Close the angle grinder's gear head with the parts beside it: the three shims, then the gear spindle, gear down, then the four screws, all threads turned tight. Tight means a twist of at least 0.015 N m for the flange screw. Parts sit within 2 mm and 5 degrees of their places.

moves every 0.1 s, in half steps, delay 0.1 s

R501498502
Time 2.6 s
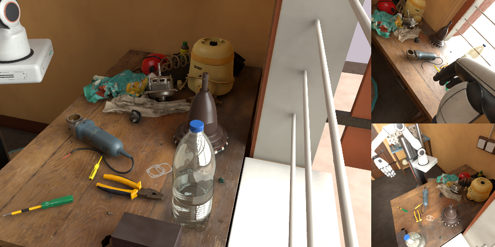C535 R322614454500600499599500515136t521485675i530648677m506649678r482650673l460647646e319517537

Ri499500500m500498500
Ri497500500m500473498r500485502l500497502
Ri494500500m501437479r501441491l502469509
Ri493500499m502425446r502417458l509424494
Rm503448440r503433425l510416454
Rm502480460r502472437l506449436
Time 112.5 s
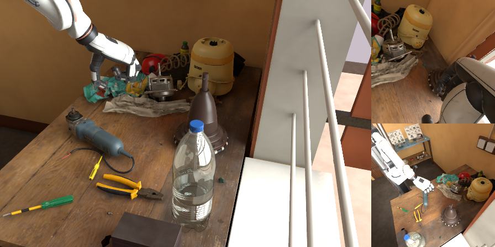C535 R451631493498600503593501536030t522528662i524598657m509562606r486557594l470555584e335516472

R521500499493524496500t502509492i501494499
R519500498495524497500t502511495i501495500
R517500498497524497500t501509499i500495500
R514502495497522497500t500506500i500496500
R514502495498522500500t500502500
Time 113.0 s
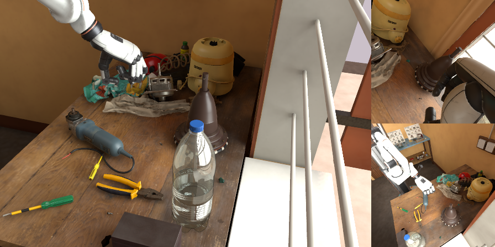C535 R457631493500600500599500513012t524541655i525589657m509562605r486557594l470555584e335516474

R515502497498524500500t500501500
R515500497498526500500t500502500
R517500498498528500500t500500499i500498500
R520500494498530500500t501503498i501495498m500500498r500500498l500500499
R524500493498536500500t500501500i500499500m500501500r499500500l500500501
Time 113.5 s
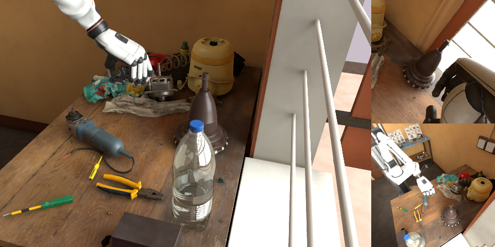C535 R462631492500600501599501488009t524544654i525586656m509562605r486557593l470555584e339518477

R530498493498546500500t500504500i500497499m500500499r500500499l500500499
R537500492496554499500t500501501i500502501m500500501r500500501l500500501
R541500493496560499500
R543502493496566499500
R543510492496566499500
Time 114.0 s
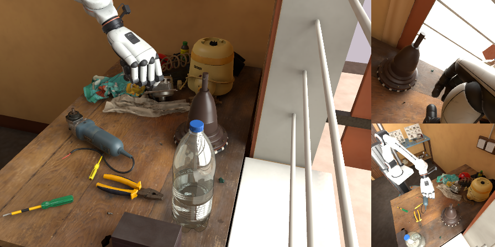C535 R472631490500600501579501439007t524546654i525587657m509562605r486557594l469555585e351525483

R541526493496562499500
R532566493498550500500
R522606495498536501500
R509628496498518501500
R500630500
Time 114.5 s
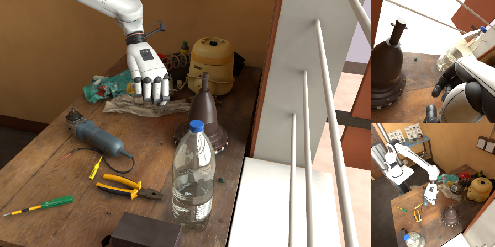C535 R481651489499600500549500413008t524546655i525587657m509562605r486557594l469555585e370544490

R496624499
R496616499
R496590499
R496564499
R496534499
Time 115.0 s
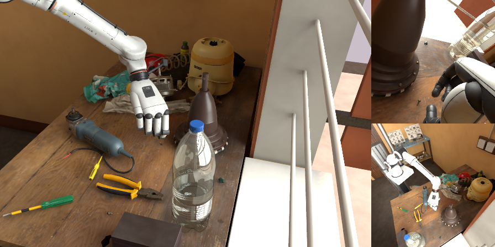C535 R480679489499600500549500413008t524546655i525587657m509562605r486557594l469555585e378556492

hold
R498498500
hold
hold
hold
R512510501500496500500
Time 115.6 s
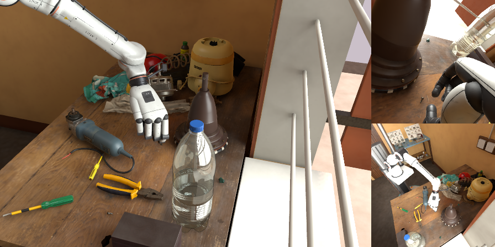C535 R480681489500600500549500413008t524546655i525587657m509562605r486557594l469555585e378557492

R522524503500494500500
R518530502500496500500
R510524502500496498500
R502514500
hold
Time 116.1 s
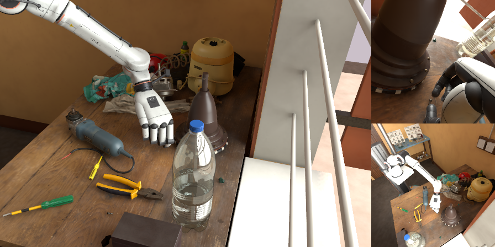C535 R484687490500600499552500415008t524546655i525587657m509562605r486557594l469555585e381563493

hold
hold
hold
R498500500
R498504500
R500506500
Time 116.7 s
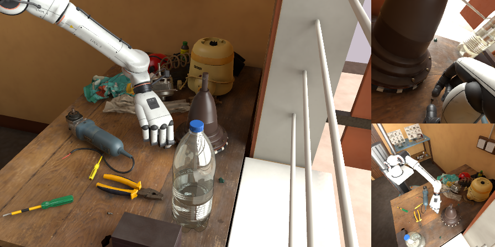C535 R484688490500600500553500415008t524546655i525587657m509562605r486557594l469555585e381563493

R500504498
R499502498
R496504499
R496506499i499501500
R498498500
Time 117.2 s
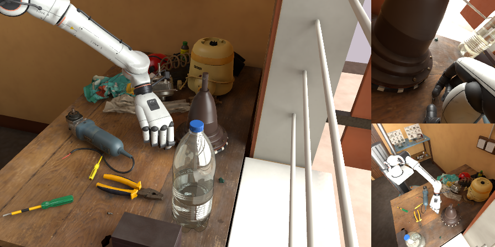C535 R484688490500600499553499415007t524546655i525587656m509562605r486557594l469555585e382564493

Ri499501501
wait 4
Rt500505500i500496500
hold
Ri501495500
Rt500503500i501495500
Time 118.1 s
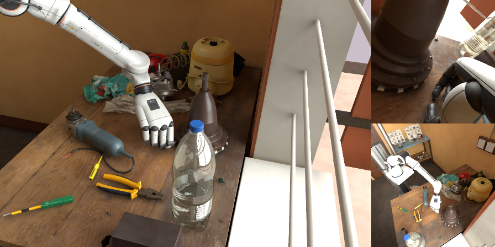C535 R484688490500600500553500415002t524550654i525584656m509562605r486557594l469555585e382564493

hold
Rt500503500i500496500
Rt501500499i500499499r500500499l501500499
Rt501501498i500498499m500500496r500500496l501501496
hold
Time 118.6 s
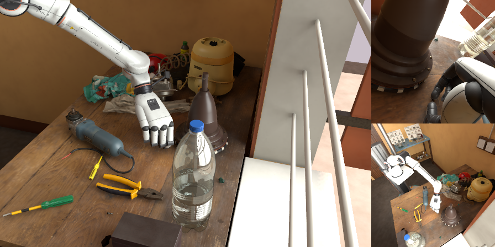C535 R484688490500600500553500415000t525551655i526581656m509562605r486557593l470555584e382564493

Rt500504499i500497500m500500495r500500496l501501496
Rm500500495r500500496l500501497
Rr500501496l500501497
Rm500500496r500501497l500501497
R491496504502504500500
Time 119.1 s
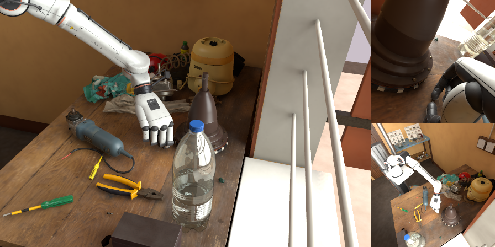C535 R484688490500600500553500415000t524550655i526580657m509562597r486557586l470557578e382564493

R476488513502510500500m500501498r499502498
R465484525500514500500
R455488535498518500500
R455498535500520500500
R463506526500516500500
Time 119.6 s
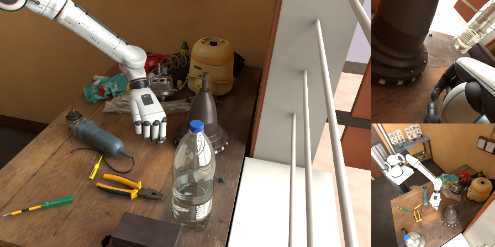C535 R476686496501600500542500409000t524551655i526581657m509563594r486559584l469558576e379560498

R476510513500510502500
hold
R498500500
hold
R498498500
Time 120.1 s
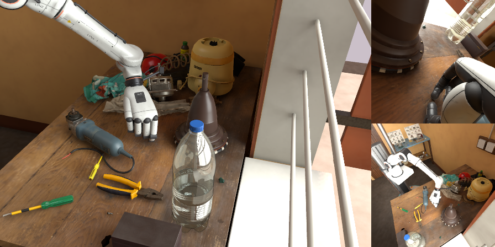C535 R472688499500600500536500407000t524551655i526581657m509563594r486559584l469558576e379561499

hold
R498500500
R499502498
R499502498
R499502498
R498504500
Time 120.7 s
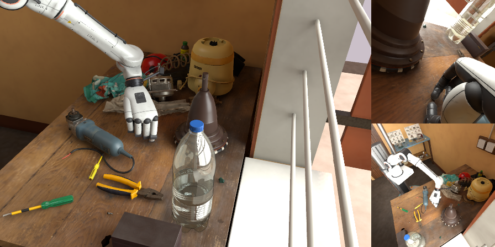C535 R472688499500600500536500407000t524550655i526580657m509563594r486559584l469558576e379562499

R498498500
hold
hold
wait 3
Rt500502499i500498499
Rt500501500i500499500
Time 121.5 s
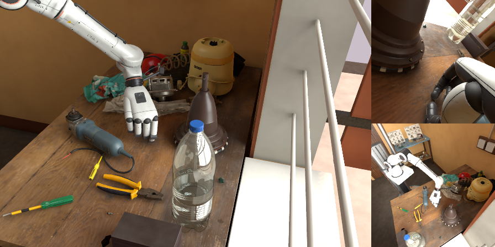C535 R472688499500600500536500407000t524551655i526580657m509563594r486559584l469558576e379562499

Rt500499500i500501500
Rt500498500i500502500
Rt500497500i500503500
Rt500497500i499503500
Rt500496500i499507500m500500502r500499502l500499502
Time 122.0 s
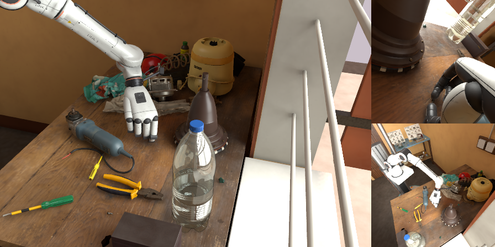C535 R472688499500600500536500407004t524548655i526583657m509563594r486559584l469558576e379562499

Rt500498499m500498505r500500503l501498504
Ri499505500m500498506r500501505l501498504
Rm499500507r500501505l501498504
Rr500500503l500500502
Rm500500503r500499502l500500503
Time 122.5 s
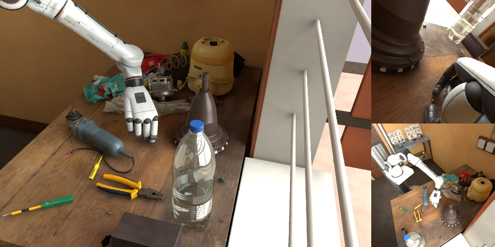C535 R472688499500600500536500407009t524545654i525590657m509561603r486559591l470555582e379562499

Ri500499500m500500502r500499502
Rm500501502
Ri500498500r500499502
R499492498t500502500i500497500
R499464498i500498499
R499432498t501506498i501494497m500500497r500500497l501501498
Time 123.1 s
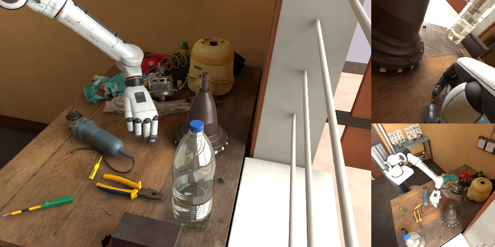C535 R472685499500600500536500407007t524547654i525588657m509562605r486557593l469555584e378560499

R500400500t501509497i502491496m500500495r500500496l501501496
R500378500t500499500i500499500m500500501r500500501l501500501
R500368500t500501500i500498500m500500501r499500500l501500500
R500370498500496502500t499495502i499504502m500500503r500500503l500500503
R501376496500486502500m500500502
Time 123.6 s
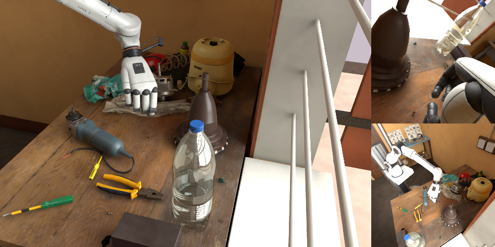C535 R472654499501600500537500407001t525551653i526584655m509561603r486557592l470556583e368544496

R501388494500472502500
R500430490500454502500i500501501
R503466488502440500500
R503488488502434500500
R503494488504436499500
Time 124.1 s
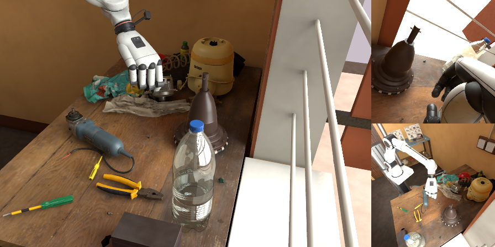C535 R473637497499600500574500433005t524547654i525587657m509561605r486557594l470556585e356530488

R501498488507438496500
R499500485512440494500
R499498487514450495500
R502496490512462494500
R502498492511474496500
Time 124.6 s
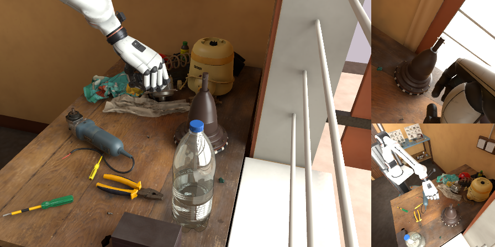C535 R474637495501600507598501478005t524547654i525587657m509561605r486557594l470556585e351524479

R500500492511480498500
R499500494509482498500
R499498494509482498500
R499498494508484500500
R501498494508486500500
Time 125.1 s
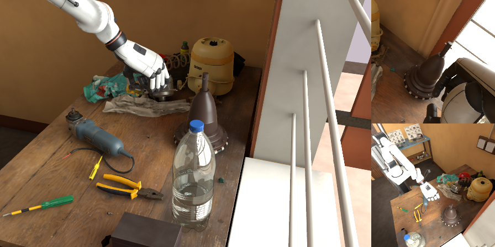C535 R474637494500599513600501496005t524547654i525587657m509561605r486557594l470556585e351524475

R501500496510484500500
R501500494510482500500
R501500494510480500500
R501502494512476501500
R502506492516470502500
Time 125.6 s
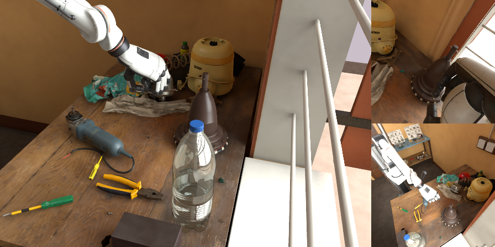C535 R475637493496598521599501515005t524547654i525587657m509561605r486557594l470556585e355526470

R504516491518464504500
R504548491519462505500
R504582491517466506500
R499612494511480505500
R496622499
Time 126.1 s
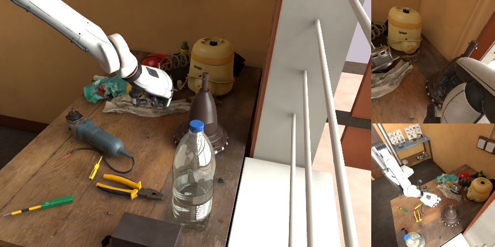C535 R476654491485594530590501544005t524547654i525587657m509561605r486557594l470556585e370541463

R494622501
R496616499
R496594499
R496566499
R498532500
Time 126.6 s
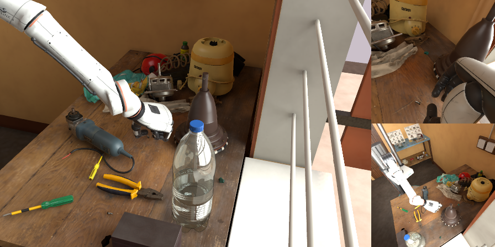C535 R476681491484594531590501544005t524547654i525587657m509561605r486557594l470556585e380555462

hold
hold
R495500503
R492506519500502500500
R488512532500504500500
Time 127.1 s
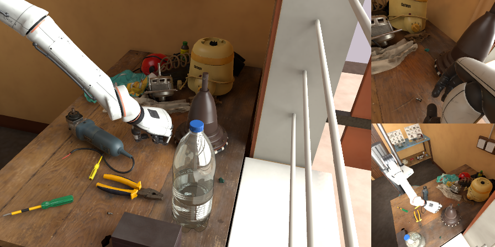C535 R475683493485594531590500543005t524547654i525587657m509561605r486557594l470556585e380556463

R489518530
R494520519500502498500
R496514507
hold
hold
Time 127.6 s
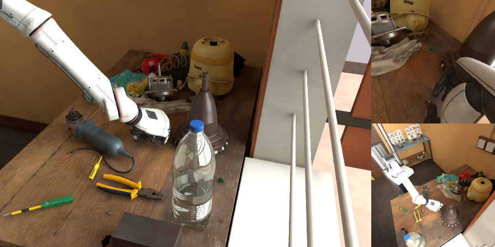C535 R474687498486594531591500541005t524547654i525587657m509561605r486557594l470556585e381557465

hold
R500500500
R500502500
R498502500
R498502500
R498504500
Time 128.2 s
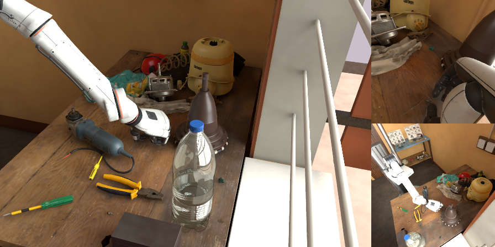C535 R474688498486594531591500541005t524547654i525587657m509561605r486557594l470556585e381557465

R498504500
R500504500
R498498500
Ri499500500
hold
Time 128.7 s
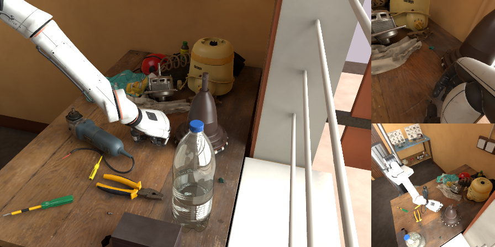C535 R474688498486594531591500541005t524548654i525586656m509561605r486557594l470556585e381558465

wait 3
Rt500505500i500495500
hold
R500500502i500495500
Rt500503500i500495500
R498500500i500495500
